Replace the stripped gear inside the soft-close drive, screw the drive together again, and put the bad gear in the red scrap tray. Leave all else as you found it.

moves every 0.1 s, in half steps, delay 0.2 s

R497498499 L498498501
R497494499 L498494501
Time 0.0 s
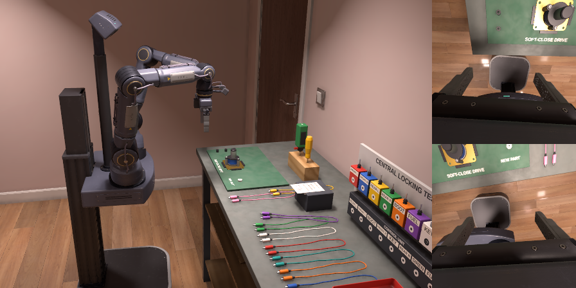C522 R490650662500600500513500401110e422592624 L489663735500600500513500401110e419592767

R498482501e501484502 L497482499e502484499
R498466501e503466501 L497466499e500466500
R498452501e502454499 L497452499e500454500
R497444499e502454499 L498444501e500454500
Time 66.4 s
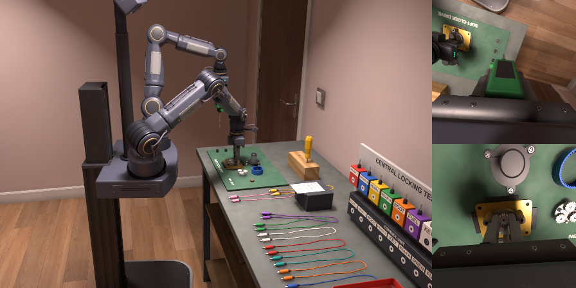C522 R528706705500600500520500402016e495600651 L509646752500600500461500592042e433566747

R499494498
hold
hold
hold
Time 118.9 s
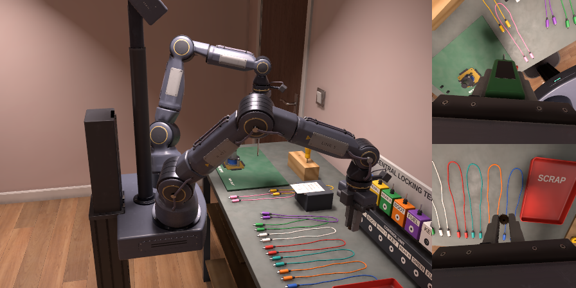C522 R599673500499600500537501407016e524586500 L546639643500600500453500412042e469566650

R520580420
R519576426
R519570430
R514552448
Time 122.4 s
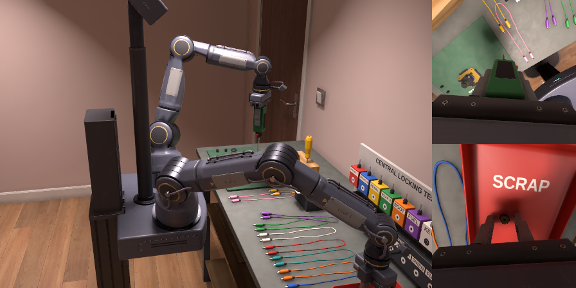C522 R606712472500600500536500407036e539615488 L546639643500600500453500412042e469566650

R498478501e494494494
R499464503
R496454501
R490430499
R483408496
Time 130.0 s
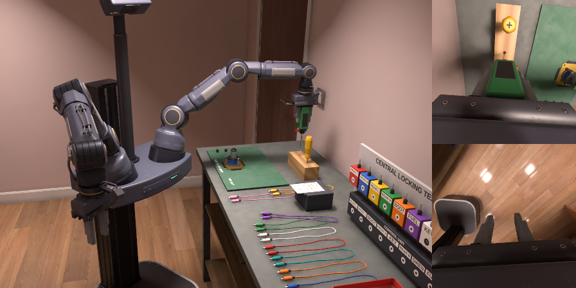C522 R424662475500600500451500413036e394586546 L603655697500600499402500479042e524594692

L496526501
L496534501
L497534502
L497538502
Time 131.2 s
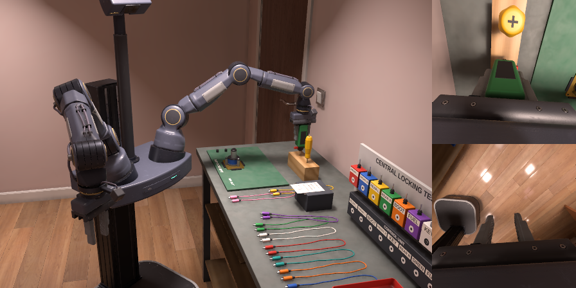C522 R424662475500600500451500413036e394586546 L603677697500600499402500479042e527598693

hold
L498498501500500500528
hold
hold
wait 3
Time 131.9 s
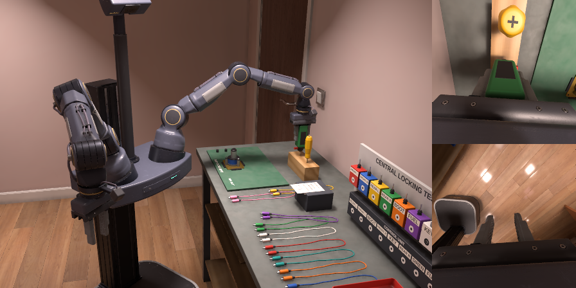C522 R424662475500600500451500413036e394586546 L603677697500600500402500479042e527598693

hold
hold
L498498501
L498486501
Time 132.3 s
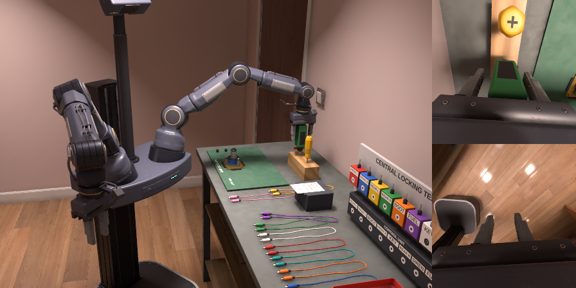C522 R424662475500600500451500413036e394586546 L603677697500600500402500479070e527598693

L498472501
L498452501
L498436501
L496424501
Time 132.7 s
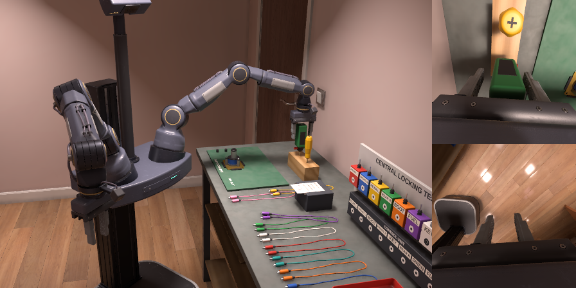C522 R424662475500600500451500413036e394586546 L603672697500600500402500479070e526597693

L494418502
L481416500
L463424498
L438444497
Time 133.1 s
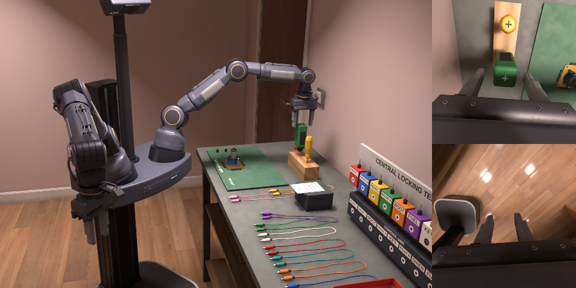C522 R424662475500600500451500413036e394586546 L602658697501600500402500479070e524594693

L423468495e433432503
L421484496
L432488494
L448492498
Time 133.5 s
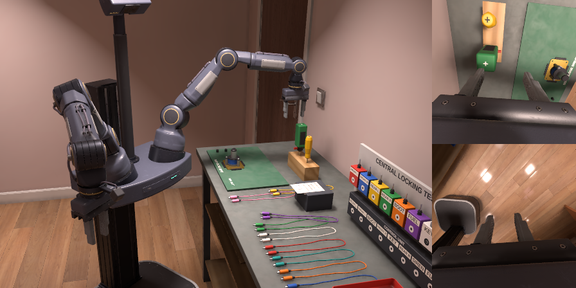C522 R423662475500600500451500413036e394586546 L588648696501600500402501479070e510579694

L464494500
L481498500
hold
hold
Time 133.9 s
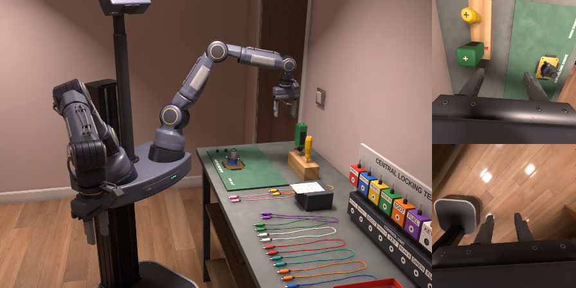C522 R423662475500600500451500413036e394586546 L580647695501600500402501479070e503575696

hold
L499498503
hold
hold
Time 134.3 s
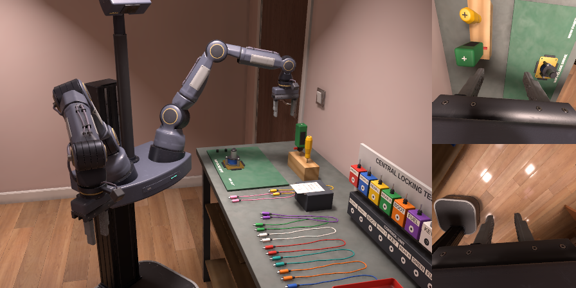C522 R424662475500600500451500413036e394586546 L580647695500600500402500479070e503575696

hold
hold
hold
hold
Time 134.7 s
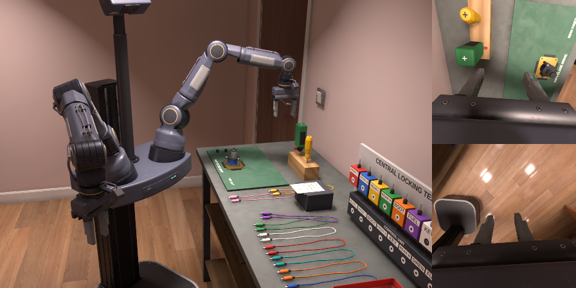C522 R424662475500600500451500413036e394586546 L580647695500600500402500479070e503575696

done
